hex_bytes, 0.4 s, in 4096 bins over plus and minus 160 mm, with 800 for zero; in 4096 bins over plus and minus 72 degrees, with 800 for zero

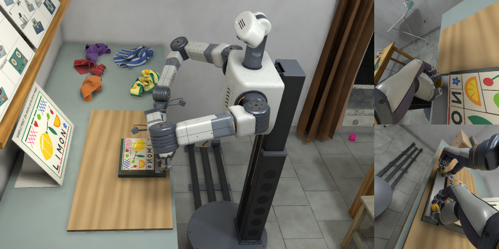R -38 1175 1404, 0 100 0, -6 0 -100, 17, tips 14 31 124, 24 63 125, 6 63 124, -10 43 56, -22 42 51. L -26 1176 1234, 0 100 0, -54 0 84, 17, tips 15 -31 124, 24 -63 125, 6 -63 125, -10 -43 56, -22 -42 51. Base. Camera 2029, 4 61 79, 100 -7 0

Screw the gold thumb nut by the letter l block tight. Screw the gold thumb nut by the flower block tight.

7F58087FB7F48079D0FA68027BE82780481C80F80080A80C8008008008008008008068028008008039C2FA7800800800800800800800800800800800800800800800800800800
